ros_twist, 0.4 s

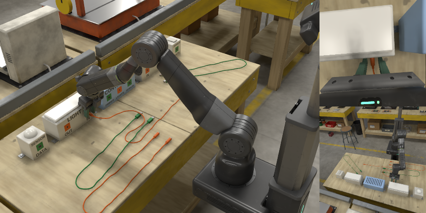R 741 85 918, 27 0 -96, 1 -100 0, 30. Base. Camera -353 974 1987, 49 -63 -61, -80 -60 -2

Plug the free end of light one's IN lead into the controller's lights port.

twist: {linear: {x: -0.031, y: -0.024, z: 0.069}, angular: {x: 0.00, y: 0.01, z: -0.08}}
gripper: {position: 0.030}
cmd_vel: {linear: {x: 0.000, y: 0.000}, angular: {z: 0.000}}
